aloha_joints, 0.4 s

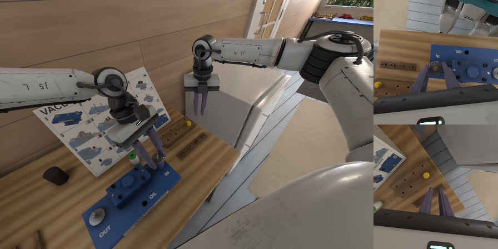R joints 99 44 -102 81 -83 85 60, 537 -278 918, 0 0 -100, -40 -92 0, 17. L joints 107 9 -113 86 -50 68 98, 387 -43 920, -28 -19 -94, -56 83 0, 39. Torso joints 342. Base. Camera 143 -34 1312, 63 -29 -72, -42 -91 0
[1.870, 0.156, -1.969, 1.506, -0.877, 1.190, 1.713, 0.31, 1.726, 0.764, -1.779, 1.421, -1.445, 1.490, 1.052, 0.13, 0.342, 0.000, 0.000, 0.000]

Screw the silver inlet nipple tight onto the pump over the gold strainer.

[1.855, 0.149, -1.977, 1.495, -0.883, 1.183, 1.706, 0.23, 1.725, 0.762, -1.779, 1.416, -1.444, 1.489, 1.049, 0.13, 0.342, 0.000, 0.000, 0.000]
